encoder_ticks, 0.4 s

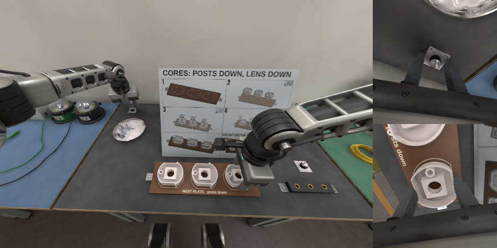R joints 108 47 -122 140 -97 69 3, 273 -161 837, 0 0 -100, 100 -3 0, 60. L joints 87 32 -100 55 -92 70 -142, 621 279 819, 19 4 -98, -23 97 -1, 36. Torso joints 341. Base. Head 0 46. Camera 120 0 1216, 70 0 -72, 0 -100 0
3282,2580,655,3645,949,2829,2083,60,3037,2412,910,2677,997,2841,435,36,341,0,0,2048,2049,2569

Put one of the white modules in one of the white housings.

3280,2579,653,3644,945,2828,2085,77,3039,2411,908,2680,993,2843,439,0,341,0,0,2048,2048,2568
